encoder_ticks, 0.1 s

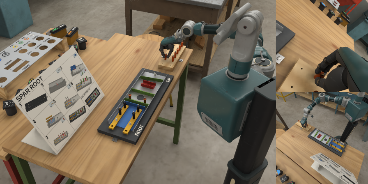R joints 88 50 -98 79 92 -41 -2, 671 -208 57, 3 2 -100, 86 51 4, 5, tips 15 35 125, 24 54 126, 6 55 126, -10 40 66, -21 39 59. Torso joints 693. Base. Camera -437 768 1013, 63 -44 -64, -58 -82 0
3054,2616,928,2949,3096,1582,2023,5,15,35,125,24,54,126,6,55,126,-10,40,66,-21,39,59,693,0,0,2048

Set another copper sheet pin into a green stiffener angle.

3079,2621,941,2961,3098,1549,2033,0,16,43,123,23,51,125,6,51,125,-10,40,63,-21,39,57,693,0,0,2048
